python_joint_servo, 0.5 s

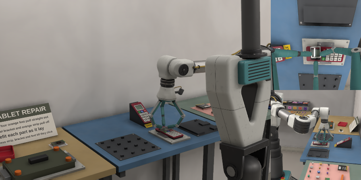R joints 81 45 -84 129 78 -90 -64, 482 -98 7, 2 5 -100, -85 53 1, 28, tips 0 -21 168, 17 10 168, -18 10 168. Torso joints 275. Base. Camera -651 942 608, 76 -59 -26, -62 -79 -1
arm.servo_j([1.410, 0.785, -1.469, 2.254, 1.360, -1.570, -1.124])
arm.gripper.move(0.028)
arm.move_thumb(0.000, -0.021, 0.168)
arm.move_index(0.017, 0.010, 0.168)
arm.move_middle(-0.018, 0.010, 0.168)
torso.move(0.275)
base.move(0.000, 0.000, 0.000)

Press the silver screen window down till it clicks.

arm.servo_j([1.422, 0.762, -1.485, 2.241, 1.369, -1.616, -1.112])
arm.gripper.move(0.017)
arm.move_thumb(0.000, -0.015, 0.166)
arm.move_index(0.012, 0.006, 0.166)
arm.move_middle(-0.013, 0.008, 0.166)
